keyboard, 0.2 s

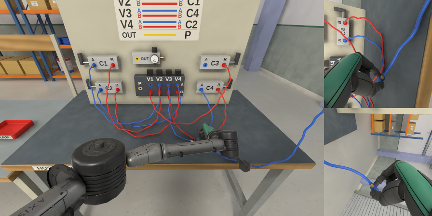R 587 46 383, 77 62 10, -13 1 99, 2, tips 17 34 124, 17 58 126, 6 45 63, -11 44 55, -22 42 50. L 156 455 418, -51 79 35, -54 2 -84, 1, tips 14 -36 124, 16 -59 126, 7 -45 63, -10 -43 56, -22 -42 51. Base. Head 0 28. Camera 497, 0 55 84, 100 0 0

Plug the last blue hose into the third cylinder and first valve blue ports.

R> a35 f8 s2 k1 q7 j1 x2 thumb 1 6 -4 index 1 -5 -4 L> a11 r28 s17 e5 x1 index 0 0 1 ring 0 -1 1
